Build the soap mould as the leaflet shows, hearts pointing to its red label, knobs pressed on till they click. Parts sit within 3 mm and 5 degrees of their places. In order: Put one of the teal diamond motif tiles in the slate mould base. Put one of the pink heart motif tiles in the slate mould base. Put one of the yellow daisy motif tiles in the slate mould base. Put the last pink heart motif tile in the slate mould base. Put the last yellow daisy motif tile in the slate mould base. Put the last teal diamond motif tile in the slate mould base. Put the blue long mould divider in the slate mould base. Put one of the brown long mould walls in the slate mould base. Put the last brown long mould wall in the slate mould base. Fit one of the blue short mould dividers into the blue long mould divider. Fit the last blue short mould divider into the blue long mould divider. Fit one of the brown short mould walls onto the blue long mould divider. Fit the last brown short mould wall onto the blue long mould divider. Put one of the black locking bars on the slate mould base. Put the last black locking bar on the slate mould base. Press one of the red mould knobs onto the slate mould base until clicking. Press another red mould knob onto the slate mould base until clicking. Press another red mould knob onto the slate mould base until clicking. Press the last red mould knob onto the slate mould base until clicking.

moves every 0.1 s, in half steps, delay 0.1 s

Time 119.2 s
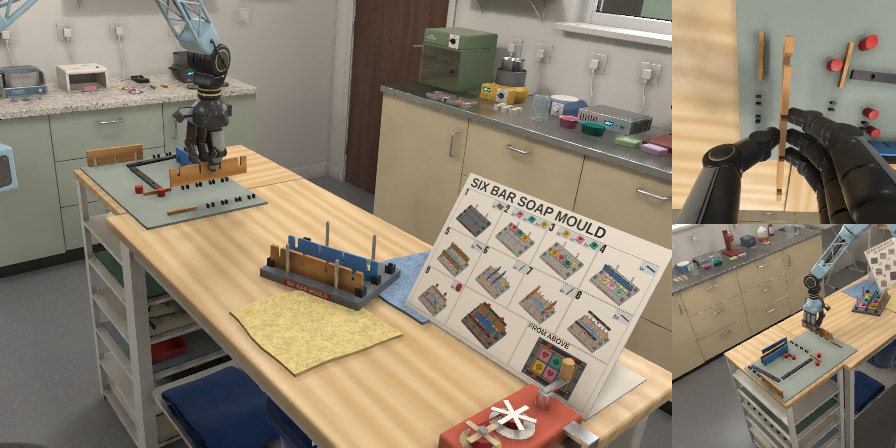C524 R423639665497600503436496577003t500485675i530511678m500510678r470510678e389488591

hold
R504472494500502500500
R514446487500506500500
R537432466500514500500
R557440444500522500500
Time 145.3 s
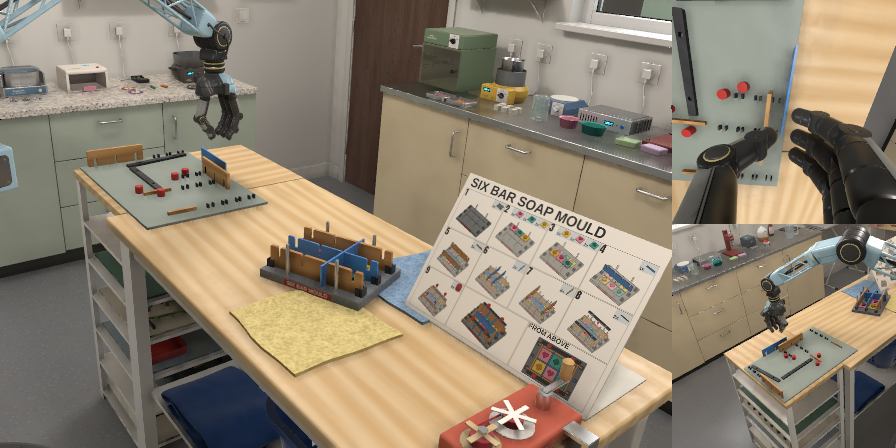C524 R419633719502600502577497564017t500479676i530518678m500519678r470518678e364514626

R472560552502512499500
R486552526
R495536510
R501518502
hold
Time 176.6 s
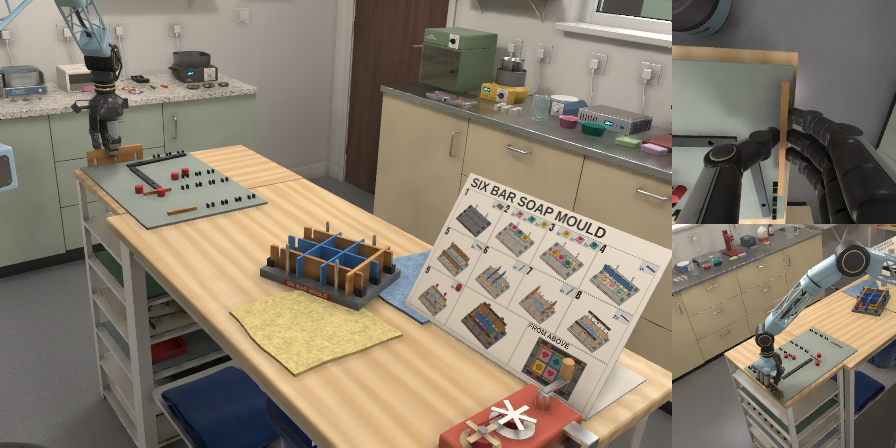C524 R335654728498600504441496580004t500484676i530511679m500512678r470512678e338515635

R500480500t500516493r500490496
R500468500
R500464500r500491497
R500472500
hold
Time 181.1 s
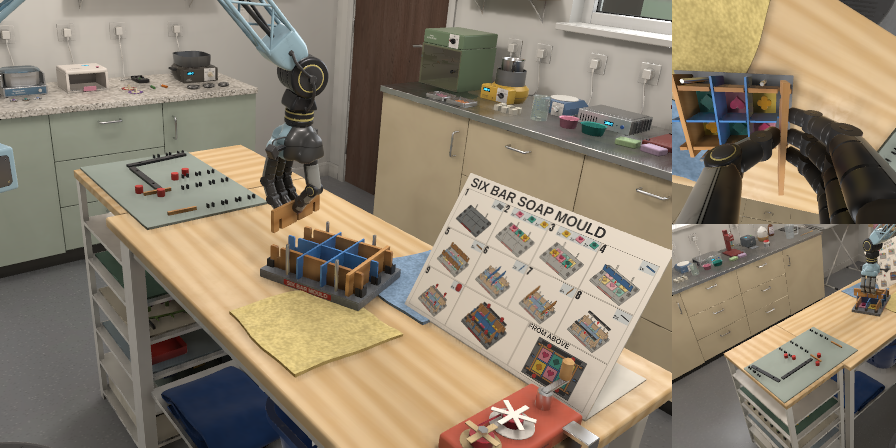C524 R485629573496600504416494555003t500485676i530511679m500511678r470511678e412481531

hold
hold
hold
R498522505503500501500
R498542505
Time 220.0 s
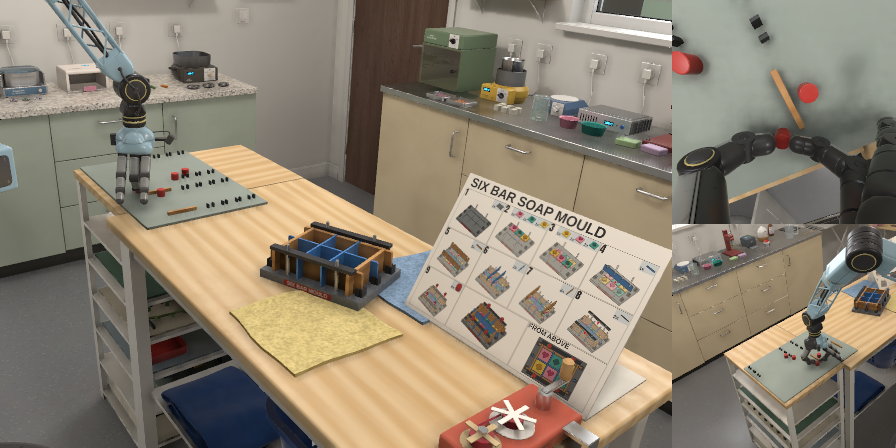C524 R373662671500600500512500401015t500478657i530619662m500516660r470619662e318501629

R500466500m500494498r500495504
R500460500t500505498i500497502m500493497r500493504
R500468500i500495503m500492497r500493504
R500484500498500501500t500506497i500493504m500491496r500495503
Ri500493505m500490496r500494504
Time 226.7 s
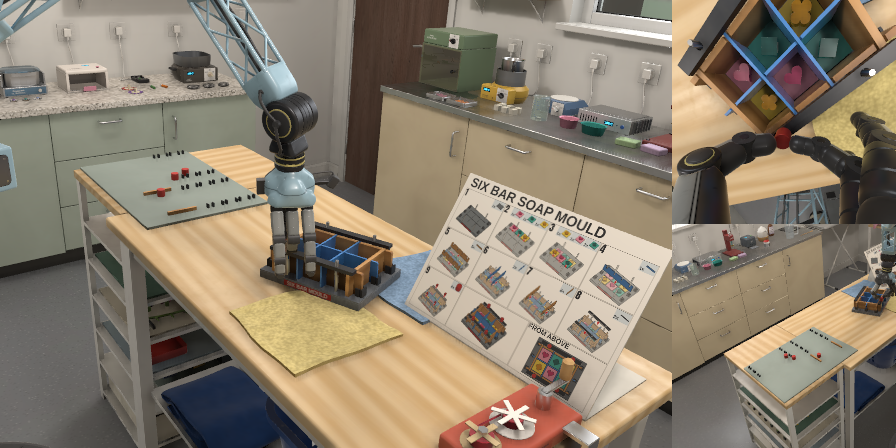C524 R484645555501599511521510403015t500479657i530595676m500516659r470594676e409492570

R499502503
R499496503
R499490503
hold
hold
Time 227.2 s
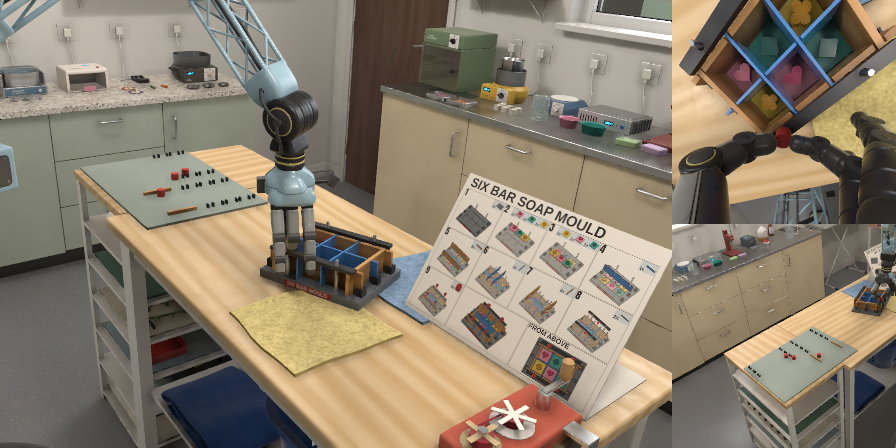C524 R484644555500599510521510403014t500479658i530595676m500516661r470594676e408491571

R500494500
hold
R500500500
hold
Rm500484491
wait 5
Rt500508495m500485491
Rt500504498m500492496
Rt500499500m500499500
Rm500501500
R500500500t500499500
Rt500498500m500502500
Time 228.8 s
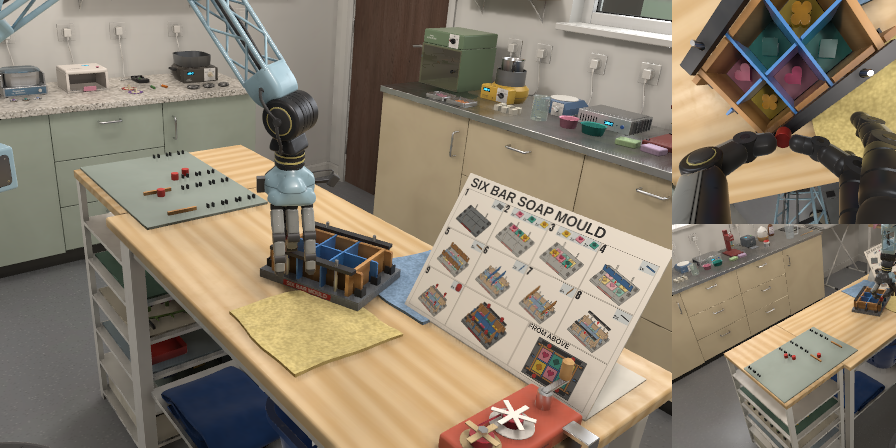C524 R484644555501599510521510403015t500479659i530595676m500517662r470594676e408491571

Rt500498500i500502499m500502500r500502499
Rt500494500i500505498m500507500r500506498
Rt500496500i500517491m500506499r500515492
Rt500498500i500520488m500504499r500517491
Ri500518488m500501499r500516490
Ri500514490r500515490
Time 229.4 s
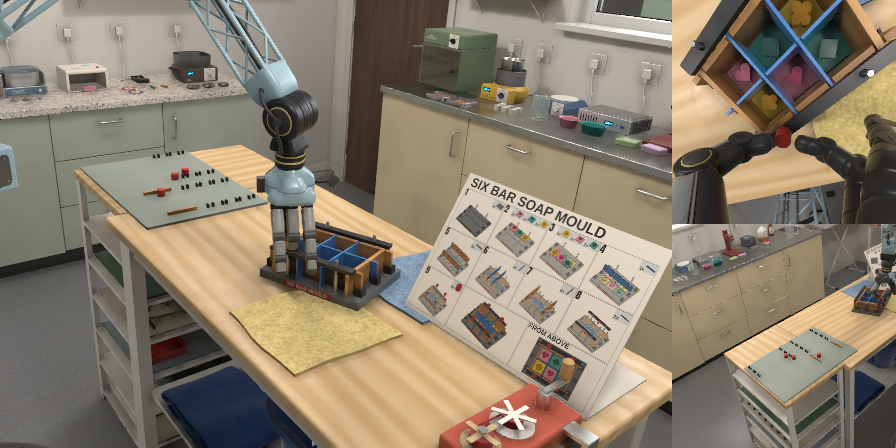C524 R484644555500599510521510403026t500475658i530612667m500523661r470609669e408491571

Ri500510493r500512491
R500484500i500506495r500509493
R499462503
R486450522i500502498
R469456551500498500500i500504496
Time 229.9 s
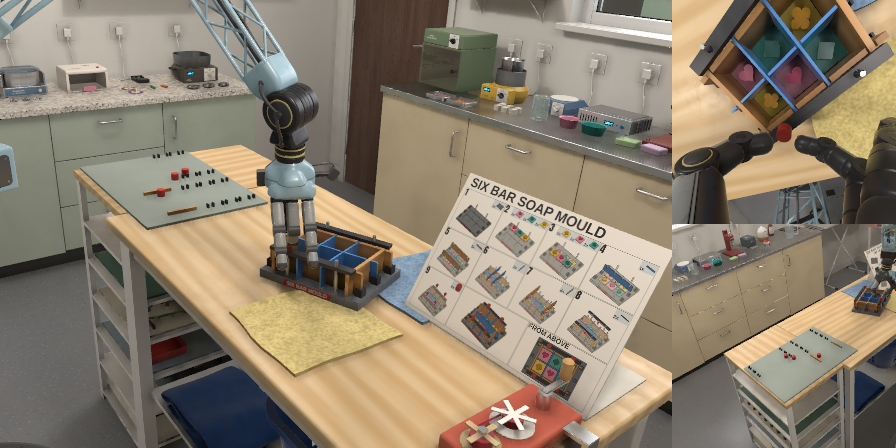C524 R483639556501599511521510403025t500475658i530622660m500523660r470623658e406489570

R451470578498496501500
R439482598498492501500
R434490608498490501500
R431496611498488501500
R431500611496488501500
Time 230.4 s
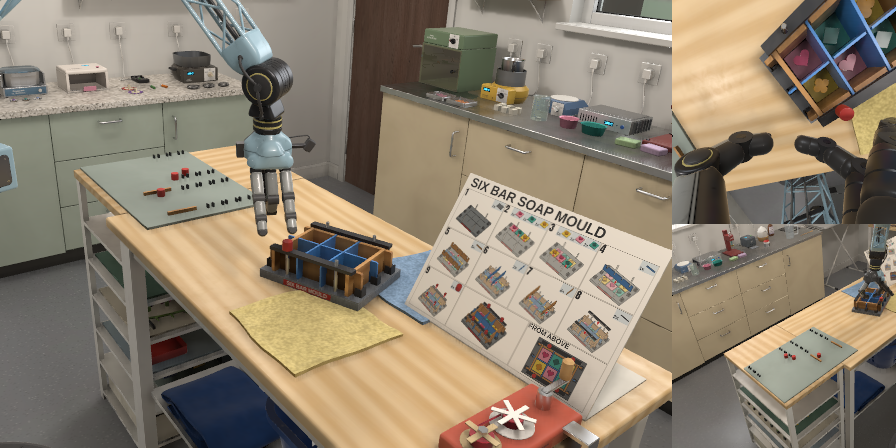C524 R469633579500600510526509404025t500475658i530622659m500523660r470623658e392481579

R431500611498488501500
R431500611498488501500
R432500610498488501500
R431500613498488501500e436504554
R431500613497488499500e436506554
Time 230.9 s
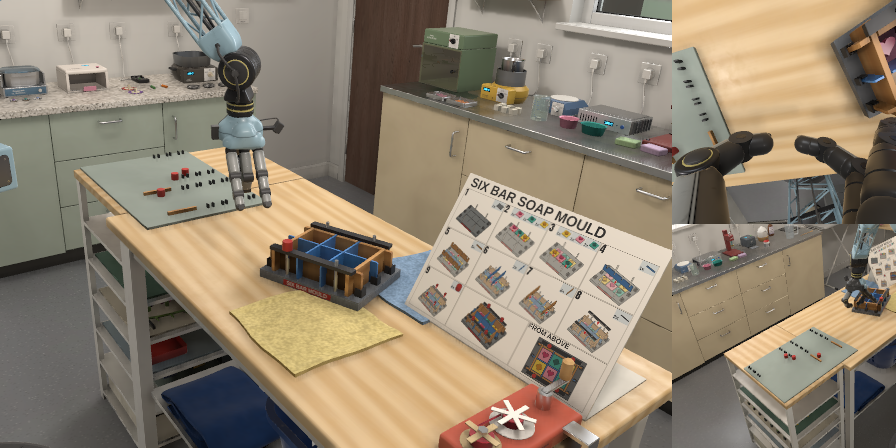C524 R450633608499600507537507407025t500475658i530622659m500523660r470623658e376478592

R431500611497490499500e437506550
R432500608498490501500
R432502608498488501500
R432500610497488499500
R431500611497488499500
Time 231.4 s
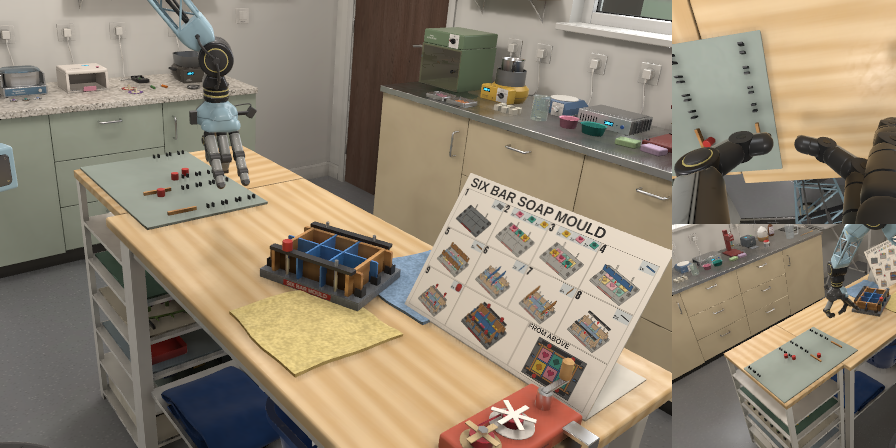C524 R432633637499600504546504411025t500475658i530622659m500523660r470623658e359481605

R431500611500488500500
R431502611500488500500
R430500609498488501500
R428500610497488499500
R431500611499488498500
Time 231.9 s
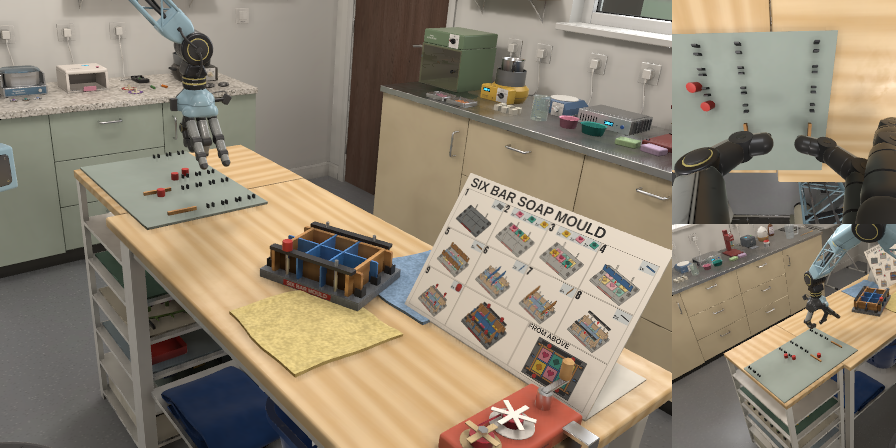C524 R413633666499600502555502417025t500475658i530622659m500523660r470623658e344486616

R432506608500488500500
R434516608500490500500
R439536599499490498500
R447556584499490498500e471568546
R462570560500494500500
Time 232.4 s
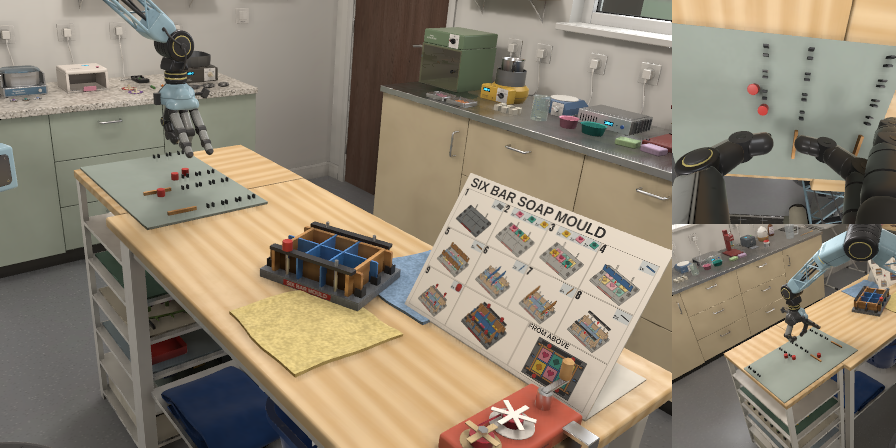C524 R395638693500600500563500423025t500475658i530622659m500523660r470623658e333497626

R477578538501496502500
R489566518
R498548505
R500526500
hold
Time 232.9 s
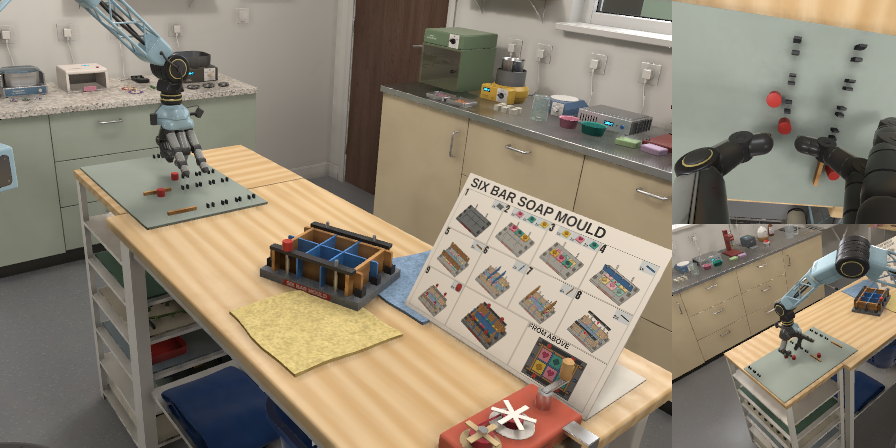C524 R391654701499600499565500424025t500475658i530622659m500523660r470623658e332512634

R502502499502500499500
hold
hold
R499510498t500497500m500503500
R499528498
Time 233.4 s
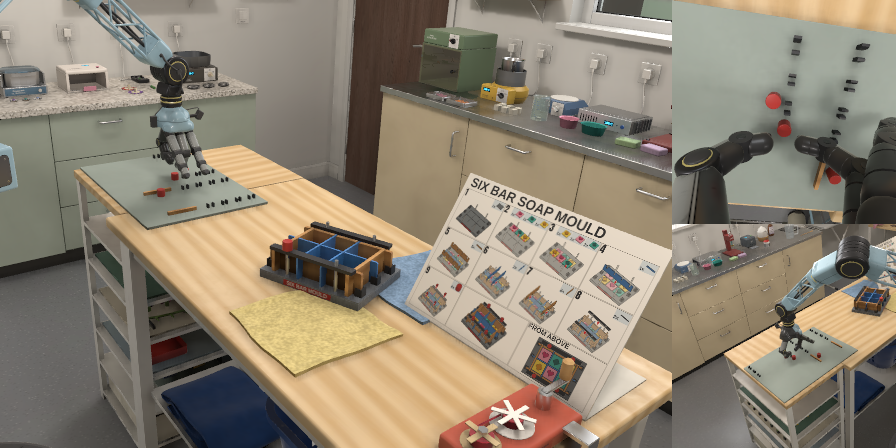C524 R391655701500600500565500424025t500475658i530622659m500523660r470623658e332513634

R501538497
R502534499
R500520500t500499499
hold
R500500500
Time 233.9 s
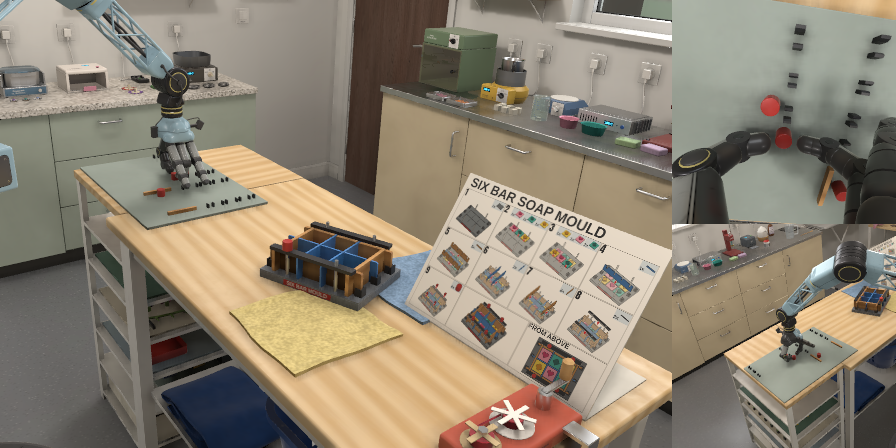C524 R391662701500600500565500424031t500472658i530622659m500526661r470623658e333517636

hold
Rt500501500i500503497m500499499
Rt500504500m500496499
Rt500505500m500495499
Ri500503497m500495500
Rt500503500m500495500
Rt500503500m500496500
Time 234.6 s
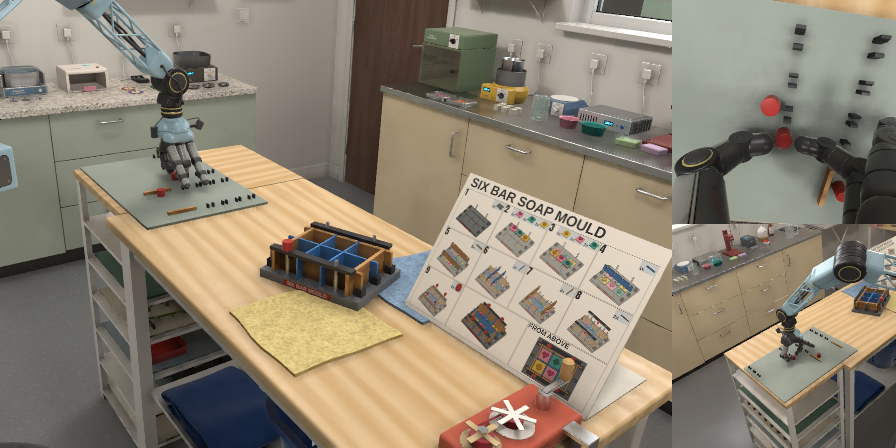C524 R391662701500600500565500424023t500476658i530621660m500522660r470623658e333517636

Rt500503500m500495500
Rt500503500m500495500
Rt500501500m500501500
Rt500501499i500503497m500497498
Rt500504497i500499501m500492495r500497503
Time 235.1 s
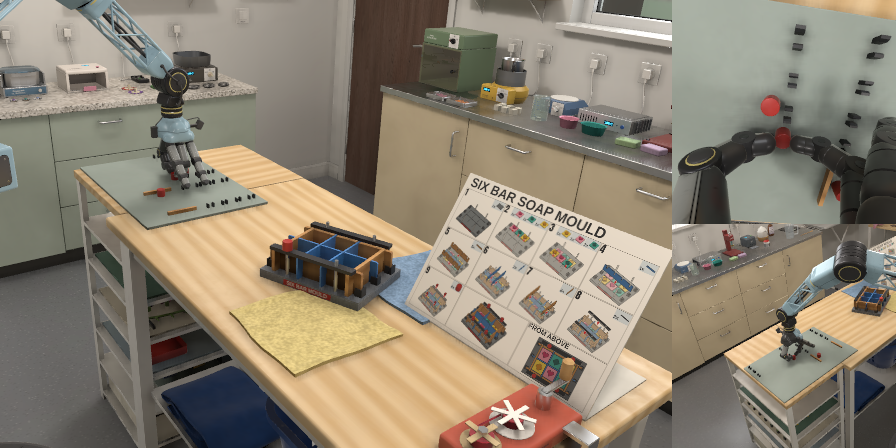C524 R391662700500600500565500424016t500478658i530621661m500517660r470623658e333517636

Rt500506496i500495504m500488494r500492506
Rt500505497i500493505m500491496r500490508
R500490500t500505498i500493505m500492497
R500476500i500494504r500492506
R500464500i500493504m500493497
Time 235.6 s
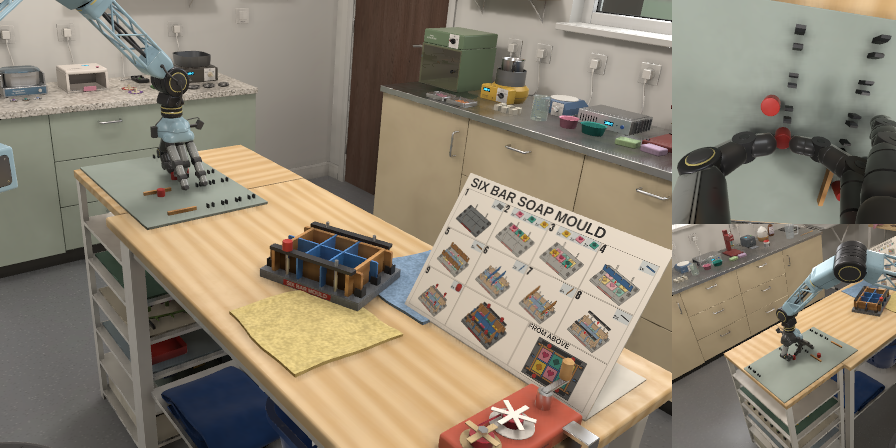C524 R391662701500600500565500424014t500479657i530613666m500516659r470615665e333517636

R499460498t500502499i500495503m500496498r500497502
R500472500r500501499
R500486500i500502499r500503498
Rt500503499i500503498m500495499r500502498
Rt500504499i500501499m500494498
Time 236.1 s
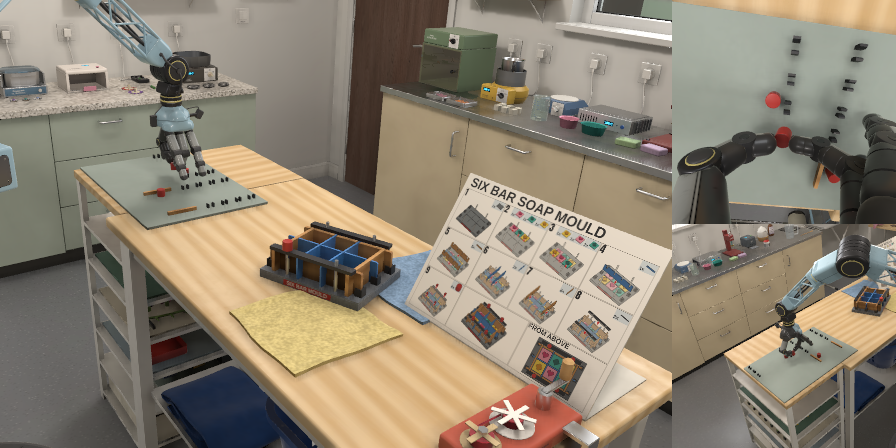C524 R391654701500600500565500424014t500479658i530608670m500516659r470611668e332512634

hold
R502480499t500506498i500497502m500492497r500496503
R503452497t500506497i500496502m500492496r500494504
R511422483t500507496i500495503m500490495r500493504
R523402469i500494503
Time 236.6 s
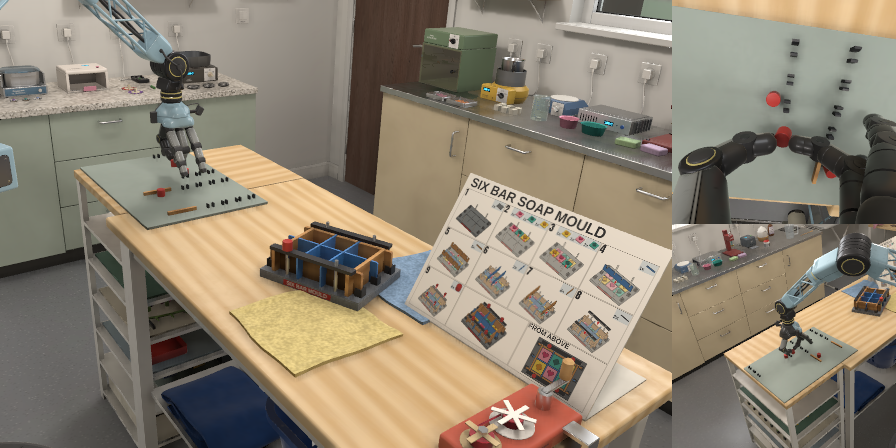C524 R391650700500600500565500424014t500479658i530607670m500516660r470609669e332509633

R539406448t500508496i500495503m500489494r500495502
R555424426501498502500i500494503m500488494r500494503e520432455
R567452407i500494503r500493503e533442455
R575474398501500502500e546454456
R579490392501500502500i500496502r500496502e554464460
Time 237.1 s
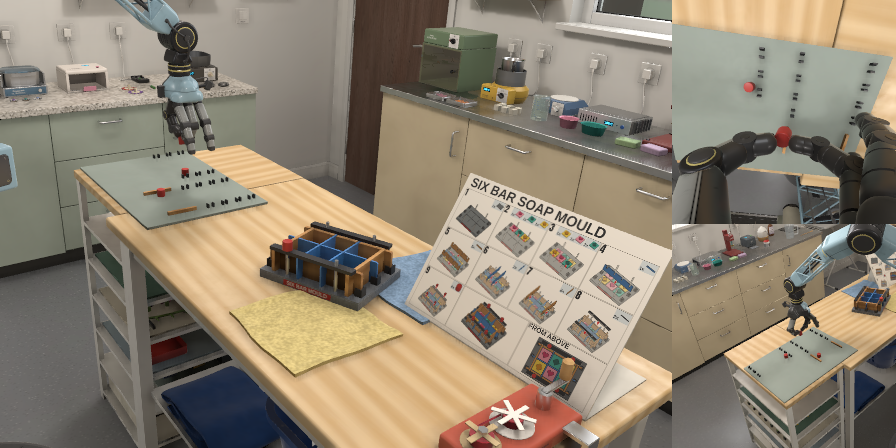C524 R402630685500600502566501425014t500479658i530599674m500516660r470599674e335491621

R581496391501500502500e558468461
R580500390501500502500e561474462
R578500390501500502500e562478459
R578500390501500502500e562480459
R580498390501500502500e564484459
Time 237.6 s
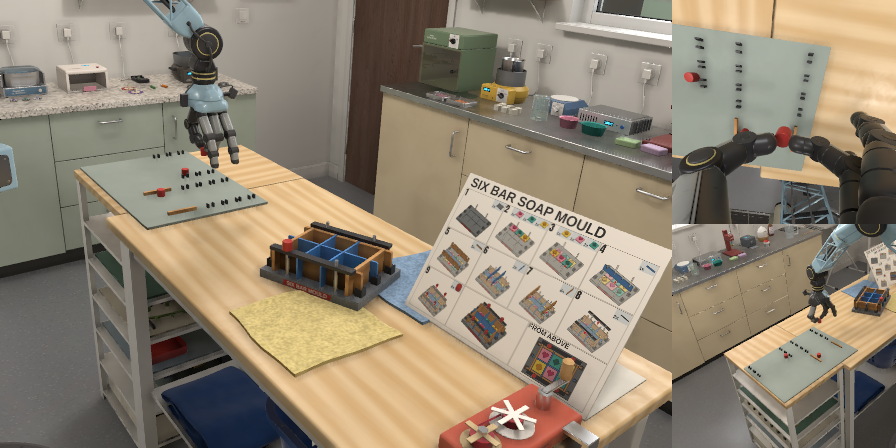C524 R423629656498600503566504425014t500479658i530595676m500516660r470596676e351483610

R580500390501500502500e564488459
R578500390501500502500e565492456
R578498390501500502500e565494454
R578498390503500501500e565498454
R578500390503500501500e565500454
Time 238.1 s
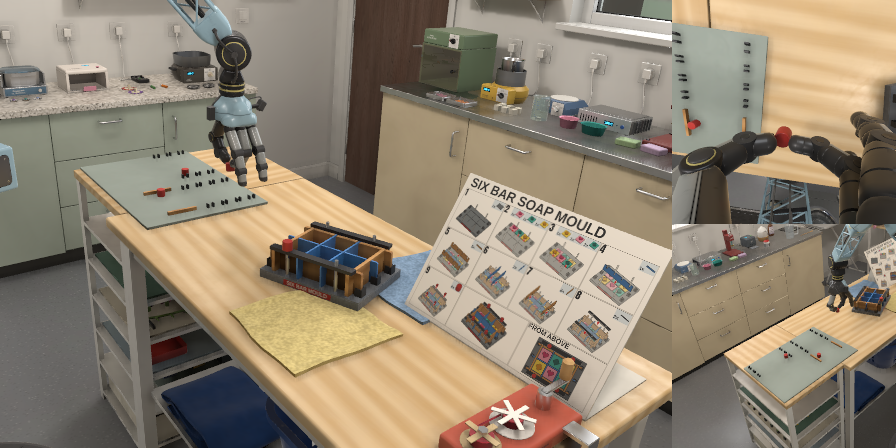C524 R444628628496600505566506426014t500479658i530595676m500516660r470595676e369479599

R578500390501500502500e566504454
R580500388501500502500e566508454
R580500388501500502500e566512452
R578500390503500501500e565514450
R578500390e565518450
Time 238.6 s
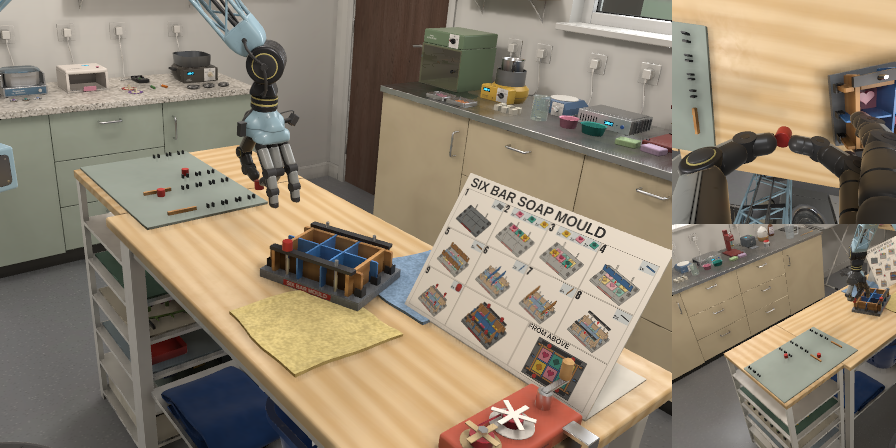C524 R466628599494600506567508426014t500479658i530595676m500516660r470595676e386481586

R580500390503500501500e564522448
R578500390
R578500390
R578500390502500499500
R579502392503500501500
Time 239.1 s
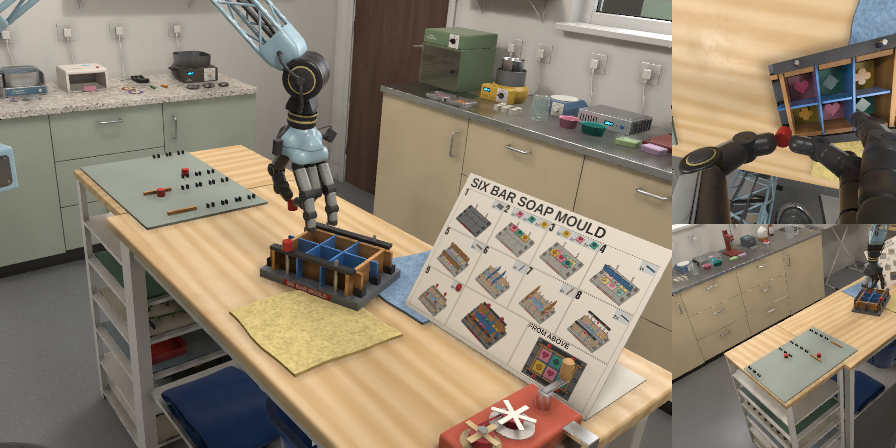C524 R487628570493599508567511426014t500479658i530595676m500516660r470595676e403487572

R579504392503500501500
R570510402
R560516416
R543520441
R526524466
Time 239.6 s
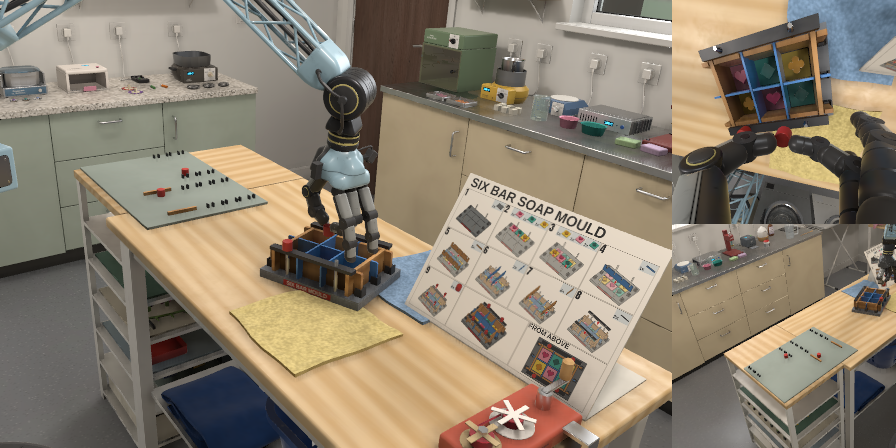C524 R506630544492599510567513427014t500479658i530595676m500516660r470595676e419497557

R510518486
R502508495
hold
R498500501500500500500
hold
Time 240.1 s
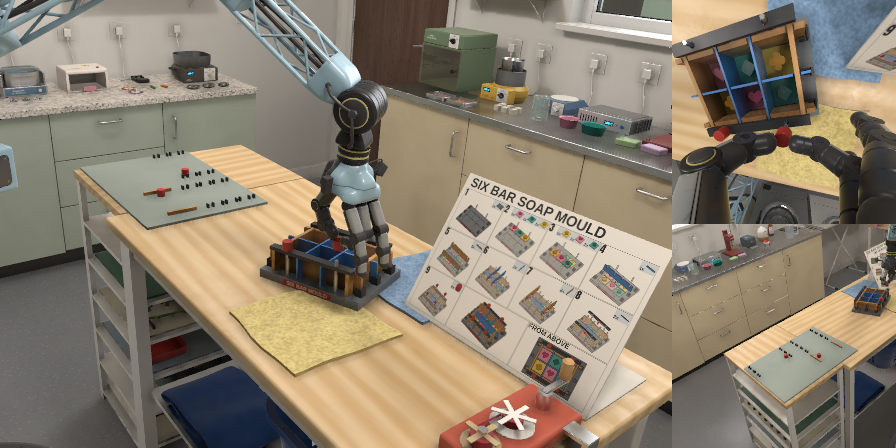C524 R510634539492599510567512427014t500479658i530595676m500516660r470595676e422501554

hold
R500510500503500501500
R497528499
R497534497503500503500
R497526499
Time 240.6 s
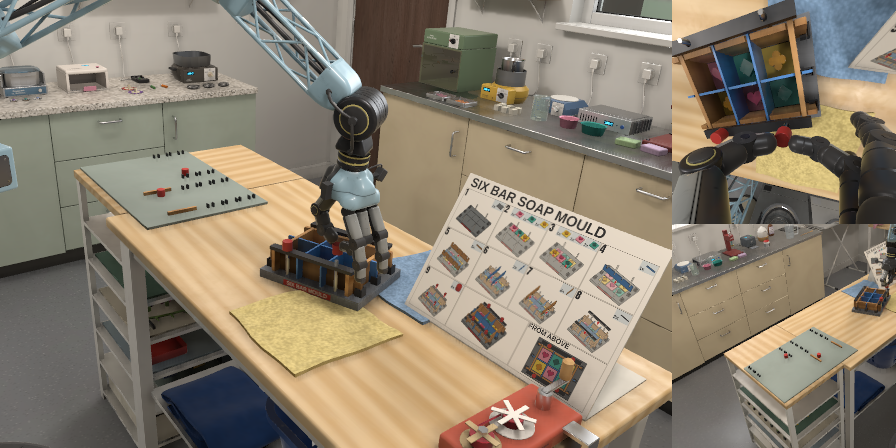C524 R509638539491599511567514427014t500479658i530595676m500516660r470595676e424502553

R500516500
R500516500e505510507
R500516500
R500514500
R500508500
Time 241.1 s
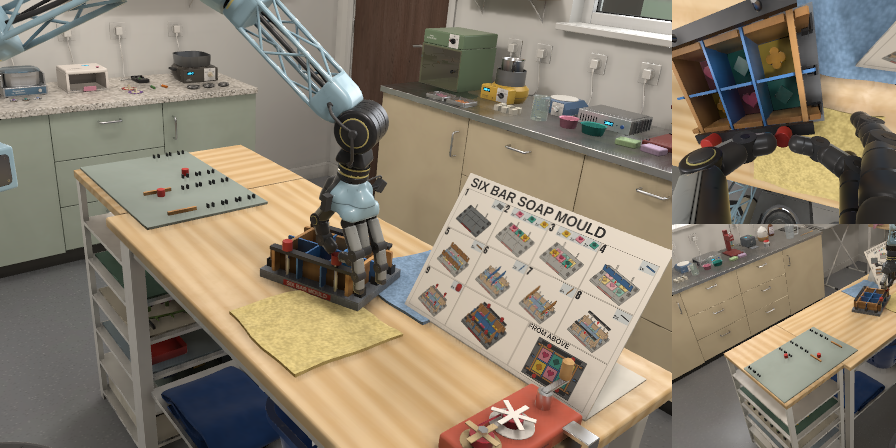C524 R509643539490599512567515427014t500479658i530595676m500516660r470595676e426506553

R500504500
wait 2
R500506500t500509495m500487493r500499501
R500510500m500486493
R500514500
R500516500t500510495
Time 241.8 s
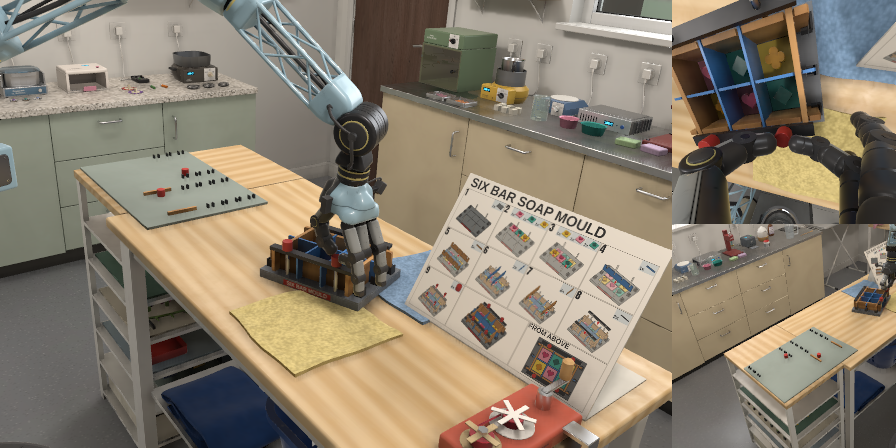C524 R509643538491599512567515427014t500479658i530595676m500516660r470595676e426507553

R500518500
hold
R498518501
R498516501500500500500
R499508503
R499500503
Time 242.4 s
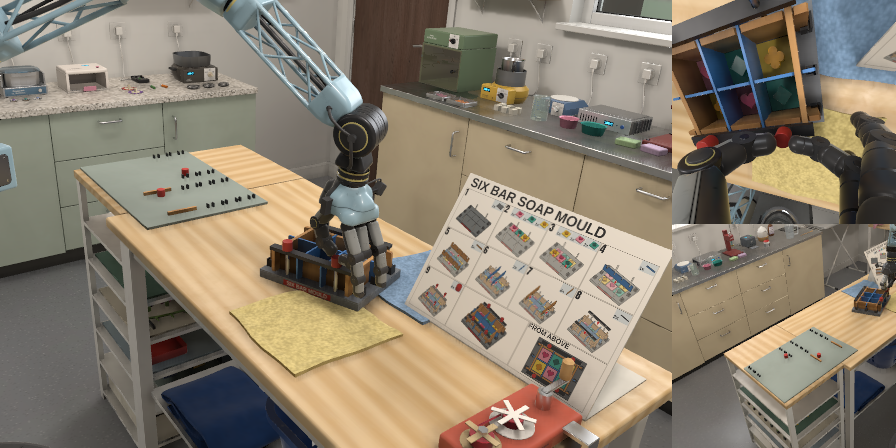C524 R510644538491599512567515427014t500479658i530595676m500516660r470595677e427507553

R498494501
R498490501
R500490500
Rm500485492
hold
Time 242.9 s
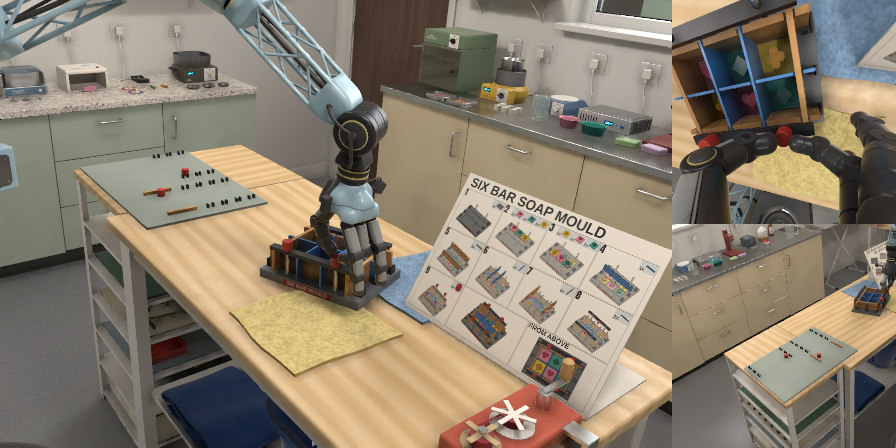C524 R509643538491599512567515427013t500480659i530595676m500516661r470595677e426506553

hold
R498500501
hold
hold
R500498500
R500500500
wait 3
Rt500506496m500489493
Rt500502499m500497498
Rt500499500m500501500
hold
Rt500498500m500501500
Rm500502500
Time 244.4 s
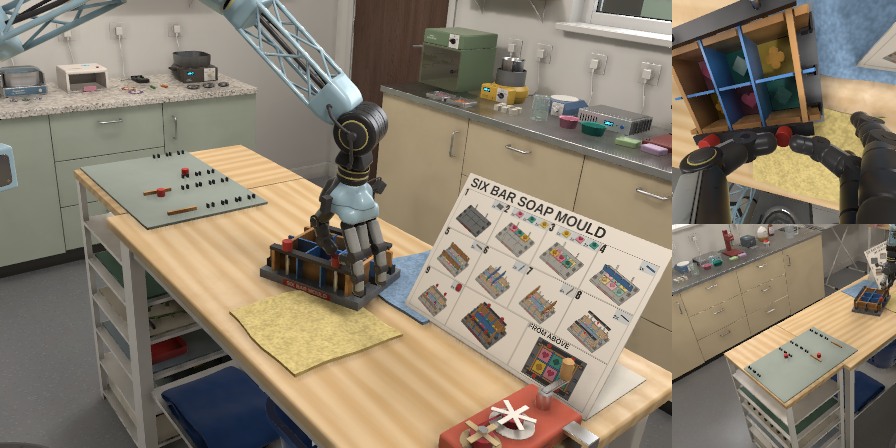C524 R509643538491599512567515427015t500479659i530595676m500517661r470595677e426506553

Rt500496500m500504500
Rt500495500i500511494m500507500r500511494
Rt500497499i500519489m500505499r500517491
Ri500520488r500519489
Ri500518488r500517488
Ri500511492r500513490
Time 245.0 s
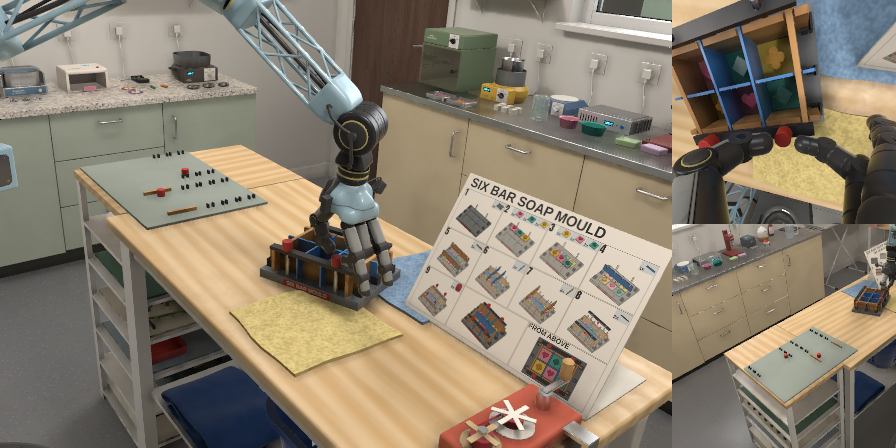C524 R509643538491599512567515427025t500475658i530613666m500523660r470612667e426506553

R498494501i500508493r500510492
R498472501i500505496m500499500r500507495
R493452509
R471450533500496500500
R445464561498492501500t500501500
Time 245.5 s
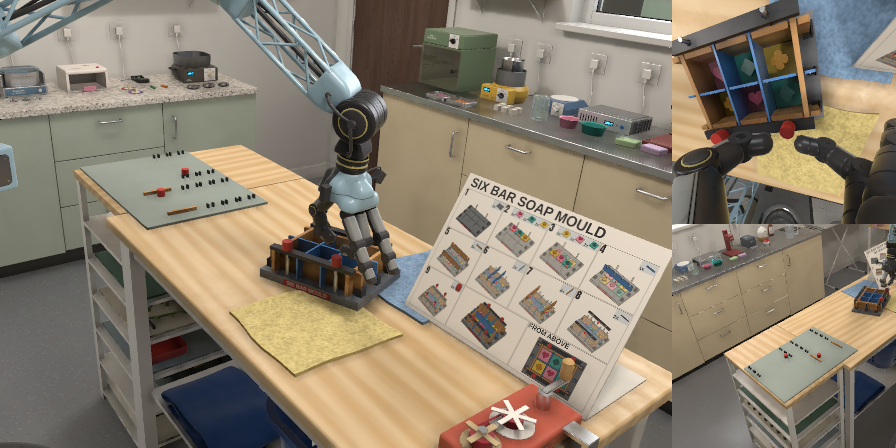C524 R508637540491599512567515427025t500475658i530625657m500522660r470624658e424503553

R425478583497486499500r500501499
R414486593497480499500r500502498
R411492597497476499500
R411498599497474499500
R412500600497472499500
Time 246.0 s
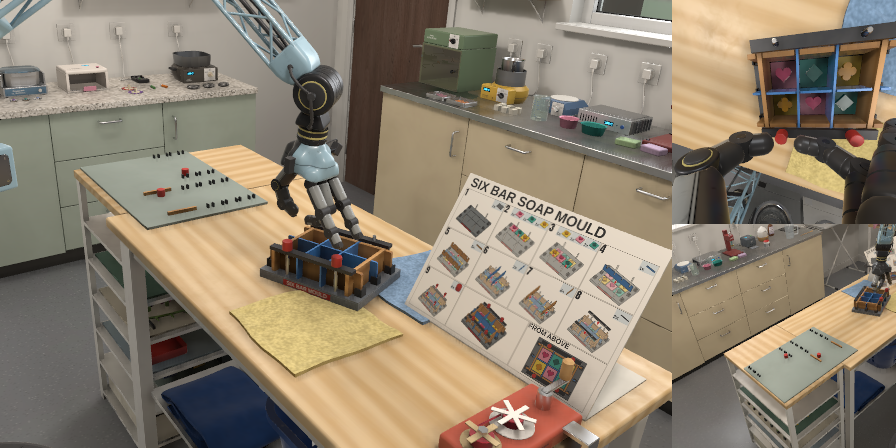C524 R487632562491599509578512439024t500475658i530625657m500522660r470623659e409488564

R411500599497472499500
R410498599497472499500e439472551
R410498599497472499500
R410500599497472499500
R411500597499472498500
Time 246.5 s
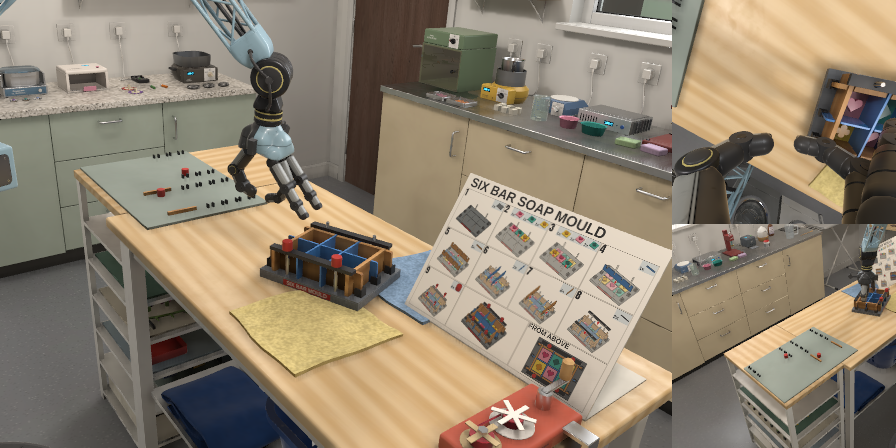C524 R463632588492600504591509460024t500475658i530625657m500522660r470623659e393479577

R411500597499474498500
R411498599499474498500
R410500599499472498500
R411500599499472498500
R411500597499472498500
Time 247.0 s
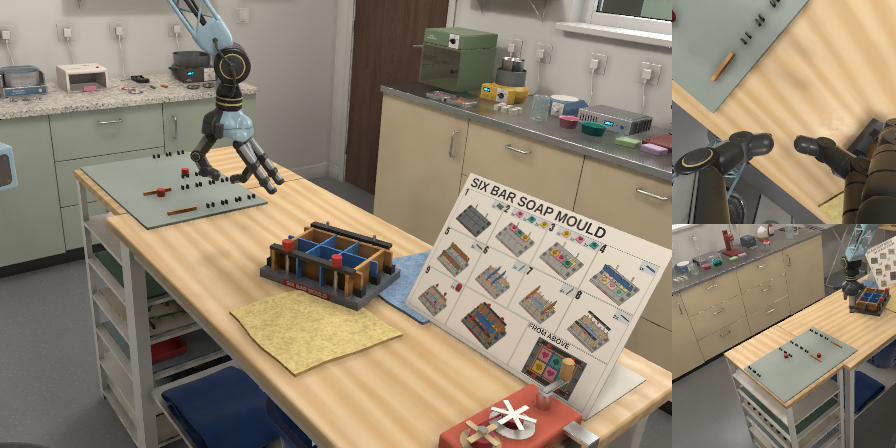C524 R439632614494600502599506484024t500475658i530625657m500522660r470623659e377474586

R411500597499472498500
R409500597499474496500
R409500597501474496500
R409500597501472497500
R411502597501472497500
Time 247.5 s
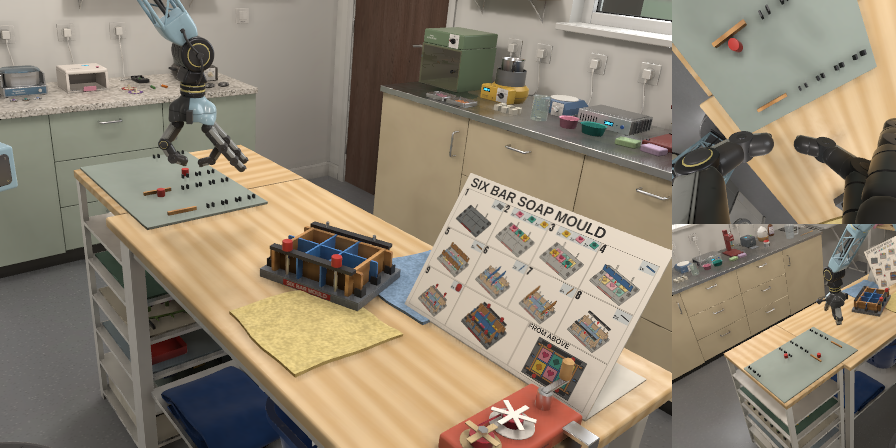C524 R415632639497600500600503509024t500475658i530625657m500522660r470623659e361473596

R413510596501472497500e445516542
R416524593501474497500
R426548581501478497500
R442566565501480497500
R459578542502486499500
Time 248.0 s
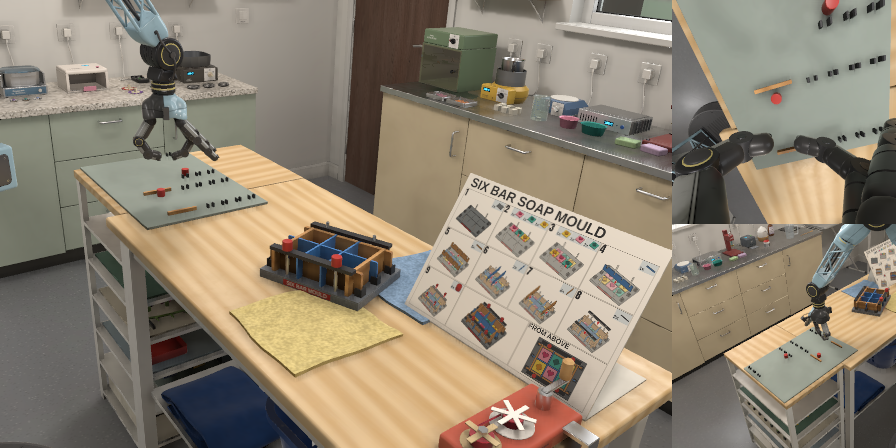C524 R394639662500600499595501532024t500475658i530625657m500522660r470623659e348479608

R476576523502492499500
R492560507
R497540503
R500518500
hold
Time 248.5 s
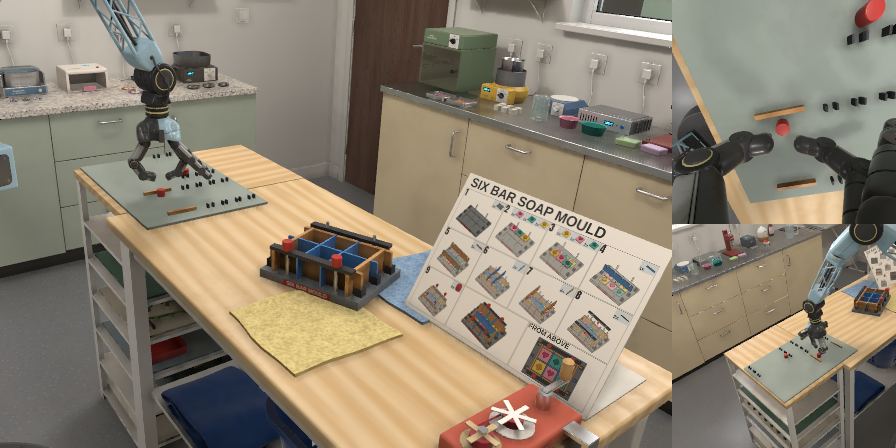C524 R389655667500600499593500537024t500475658i530625657m500522660r470623659e349490618

hold
hold
R499518498t500498500m500502500
R499536498t500496500m500504500
R499540498
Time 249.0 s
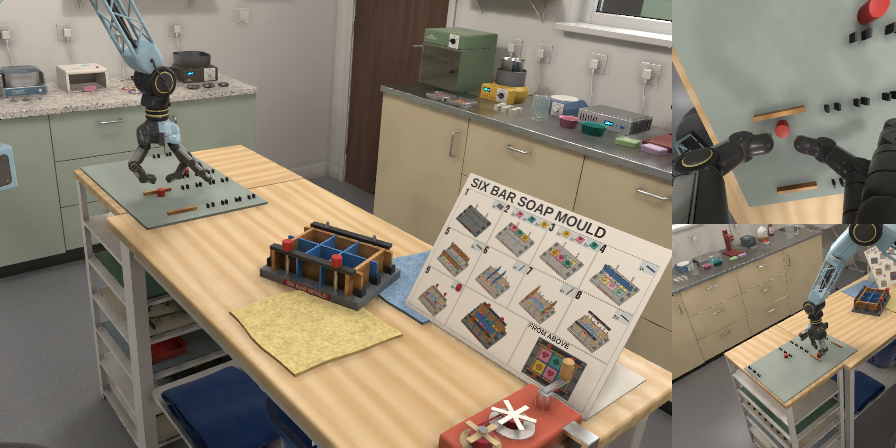C524 R389657667500600500593500537025t500475658i530625657m500523660r470623659e350491618

R499528498
R497514499
hold
hold
hold
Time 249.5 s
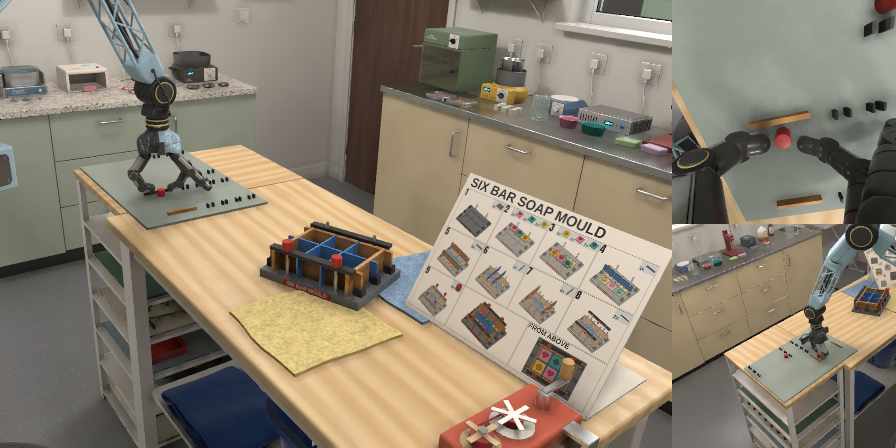C524 R389663667500600500593500537031t500472658i530625657m500526660r470623659e351495621

Rt500504500m500498500r500502498
Rt500507500m500495500
Rm500495500
Rm500495500
Rm500495500
Rt500502500m500495500
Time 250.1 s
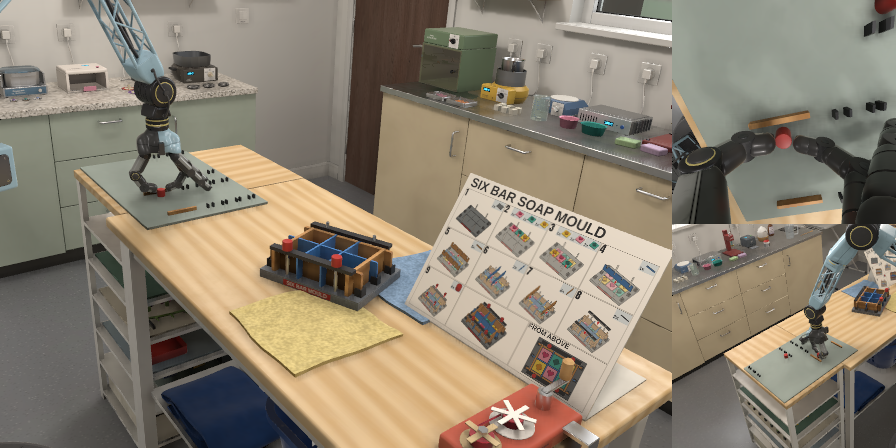C524 R389662667500600500593500537020t500478658i530625657m500521660r470622660e351495621

Rt500503500m500495500
Rt500499500m500499500
Rt500501498i500499501m500495497r500502498
Rt500504497i500495504m500491495r500498502
R500498500t500506497i500491508m500489494r500494505
R500486500t500504498m500493497r500492506
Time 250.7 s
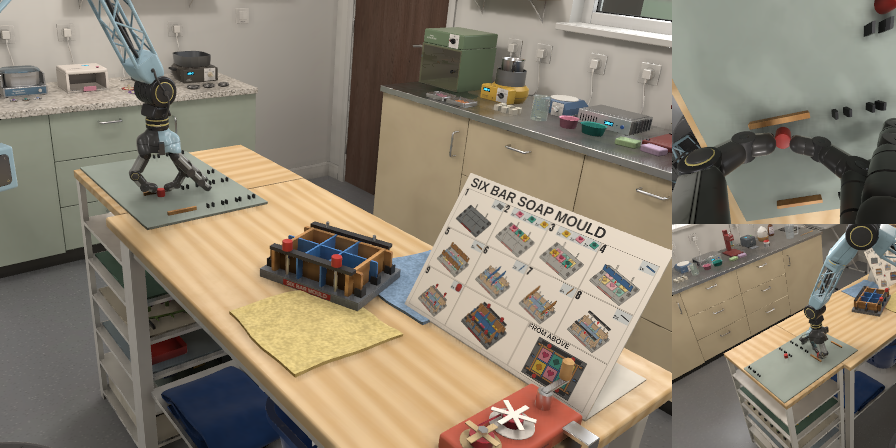C524 R389662667500600500593500537015t500478657i530623658m500516659r470621661e351495621

R502472499t500505498i500492506m500494498
R500462500i500494504
R500462500t500507497i500495503m500492497r500501499
R500476500i500494504m500491496r500503498
Rt500508496i500492505m500490495r500503498
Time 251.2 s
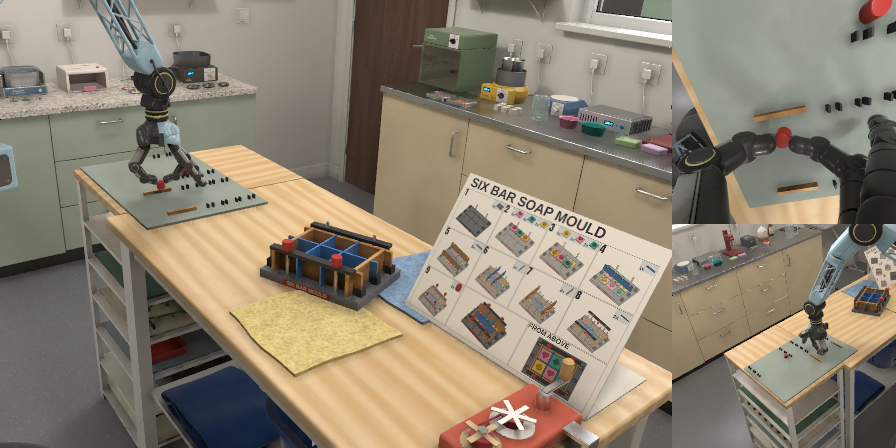C524 R389656667500600500593500537014t500479658i530611667m500516660r470608670e350490618

Ri500492505m500489495r500502499
hold
R500494500t500508496i500495503r500499500
R502468499
R507438495i500496502r500498501
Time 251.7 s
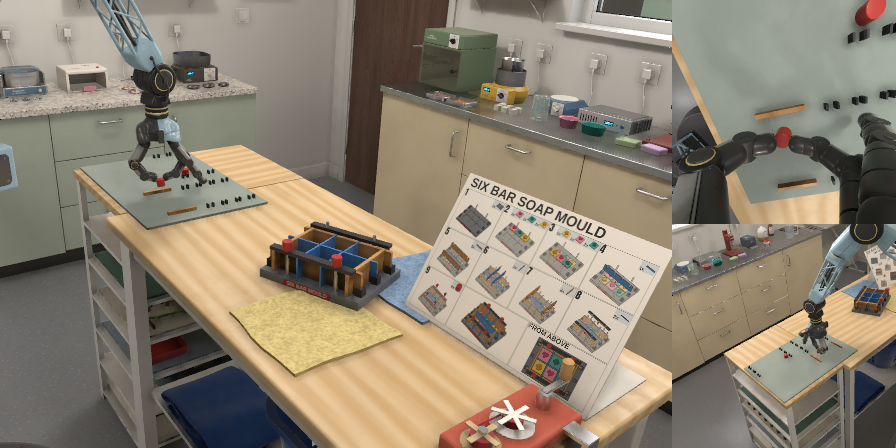C524 R389654667500600500593500537014t500479658i530603673m500516660r470609670e349489617

R523412486500498500500r500494503
R538400474499498503500r500493504
R560410460i500498501
R579432447497498503500i500498501r500494503
R596460435497498503500
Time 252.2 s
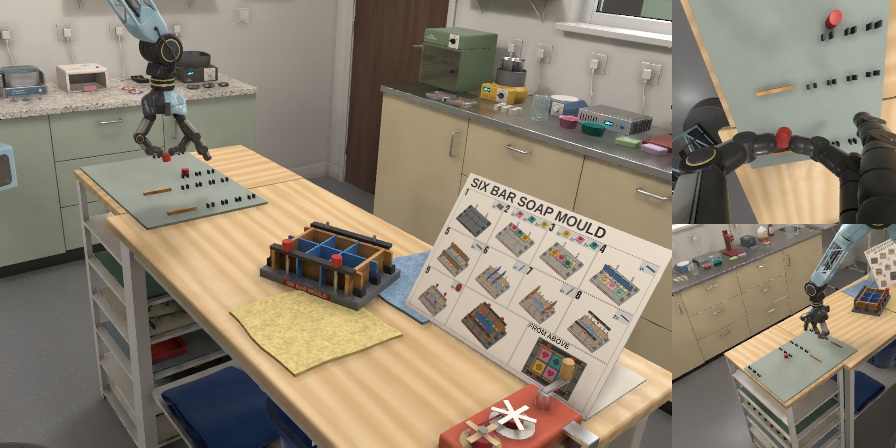C524 R397633662499600500593500538014t500479658i530598675m500516660r470602673e349476605

R607480429497498503500
R611492423497498503500i500499500r500497501
R611498423497498503500
R611500423i500499500r500497501
R614500425499498503500e565516475
